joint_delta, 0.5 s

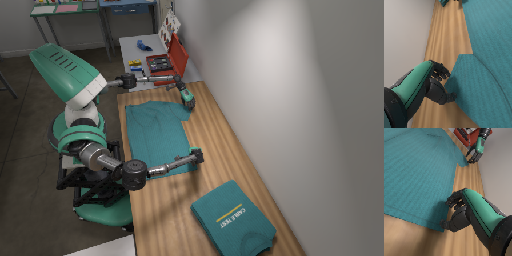R joints -67 129 57 77 142 -53 -80, 575 -246 39, 6 -1 -100, 17 99 0, 44, tips 15 18 125, 21 76 125, 4 76 125, -12 77 122, -27 79 109. L joints 79 32 -60 50 93 -67 -63, 681 214 40, 10 5 -99, -37 93 1, 48, tips 15 -15 125, 21 -78 126, 4 -78 125, -12 -79 122, -27 -81 110. Torso joints 202. Base. Camera 321 -899 1100, 23 63 -74, 95 -31 4

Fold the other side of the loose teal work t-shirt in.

R503520450490550530459499t500500500i500500500m500500500r500500500l500500500 L484491501481500516480501t500500500i500499500m500499500r500499500l500500500 B500500500
